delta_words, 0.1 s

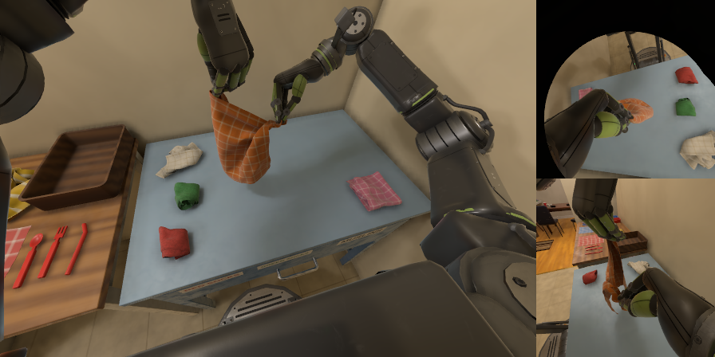R 34 267 393, -21 80 -56, -94 0 35, 0, tips 15 47 123, 22 53 126, 3 47 125, -13 47 122, -28 49 109. L -103 183 373, -30 89 34, -59 -45 67, 0, tips 15 -54 121, 24 -55 127, 5 -40 121, -12 -47 122, -28 -49 110. Base. Head -15 52. Camera 1374, 0 79 61, 100 0 0

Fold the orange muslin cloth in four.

R left 3 down 6 near 4 tipnear 1 cw 1 tipleft 1t506539474i497473486m502488493r500500500l500500500 L up 4 near 2 cw 9t506469478i494531485m501505497r500500500l500499500 B500500500 E500500
